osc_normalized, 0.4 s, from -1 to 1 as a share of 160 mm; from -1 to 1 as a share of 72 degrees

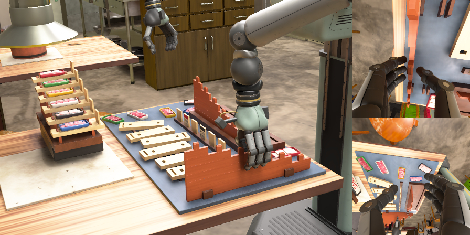R 446 -386 233, -6 26 -96, -98 -22 0, 58, tips 0 -39 145, 23 37 147, 0 37 147, -23 37 147. L 499 334 82, 0 10 -99, 0 -99 -10, 21, tips 0 21 145, 23 -18 147, 0 -18 147, -23 -18 147. Base. Camera 1080 1266 616, -36 -87 -35, -92 40 -5

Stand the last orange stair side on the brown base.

[0.000, 0.000, 0.000, 0.000, 0.000, 0.000, 0.08, 0.000, 0.000, 0.000, 0.000, 0.000, 0.000, 0.000, 0.000, 0.000, 0.000, 0.000, 0.000, 0.000, 0.000, 0.000, 0.000, 0.000, 0.000, 0.85, 0.000, -0.040, 0.000, 0.000, 0.038, 0.000, 0.000, 0.040, 0.000, 0.000, 0.037, 0.000, 0.000, 0.000, 0.000]
